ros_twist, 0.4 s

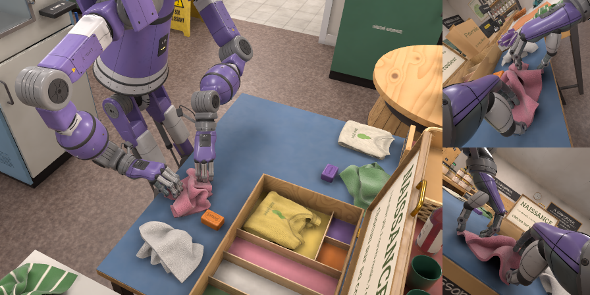R 288 -369 833, 60 5 -79, 79 7 61, 41, tips 15 19 124, 21 75 125, 4 75 125, -12 76 122. L 323 -251 819, 1 -1 -100, -46 89 -2, 36, tips 15 -21 125, 21 -72 126, 4 -73 125, -13 -73 122. Base. Camera 765 -1006 1699, -33 67 -66, 89 45 0

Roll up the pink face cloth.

right_twist: {linear: {x: 0.000, y: 0.000, z: -0.006}, angular: {x: -0.01, y: 0.01, z: 0.00}}
right_gripper: {position: 0.041}
right_thumb: {thumb_x: 0.000, thumb_y: 0.000, thumb_z: 0.000}
right_index: {index_x: 0.000, index_y: 0.000, index_z: 0.000}
right_middle: {middle_x: 0.000, middle_y: 0.000, middle_z: 0.000}
right_ring: {ring_x: 0.000, ring_y: 0.000, ring_z: 0.000}
left_twist: {linear: {x: 0.002, y: -0.001, z: -0.006}, angular: {x: 0.00, y: 0.00, z: 0.00}}
left_gripper: {position: 0.036}
left_thumb: {thumb_x: 0.000, thumb_y: 0.000, thumb_z: 0.000}
left_index: {index_x: 0.000, index_y: -0.003, index_z: 0.000}
left_middle: {middle_x: 0.000, middle_y: 0.000, middle_z: 0.000}
left_ring: {ring_x: 0.000, ring_y: 0.000, ring_z: 0.000}
cmd_vel: {linear: {x: 0.000, y: 0.000}, angular: {z: 0.000}}
